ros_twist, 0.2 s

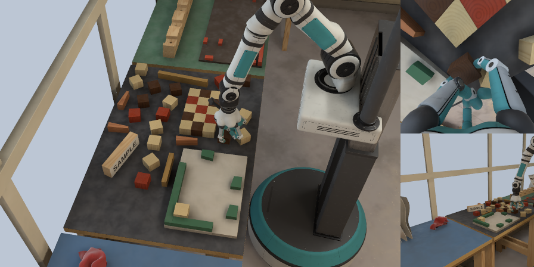R 432 143 60, 0 0 -100, -100 -4 0, 39, tips 0 28 100, 31 -9 150, 16 22 109, -16 22 109, -31 -9 150. Base. Camera 220 1347 1467, 17 -63 -76, -97 -25 -1

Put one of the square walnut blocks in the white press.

twist: {linear: {x: 0.006, y: 0.051, z: 0.131}, angular: {x: 0.00, y: -0.02, z: -0.20}}
gripper: {position: 0.039}
thumb: {thumb_x: 0.000, thumb_y: 0.000, thumb_z: 0.000}
index: {index_x: 0.000, index_y: 0.000, index_z: 0.000}
middle: {middle_x: 0.000, middle_y: 0.000, middle_z: 0.000}
ring: {ring_x: 0.000, ring_y: 0.000, ring_z: 0.000}
little: {little_x: 0.000, little_y: 0.000, little_z: 0.000}
cmd_vel: {linear: {x: 0.000, y: 0.000}, angular: {z: 0.00}}
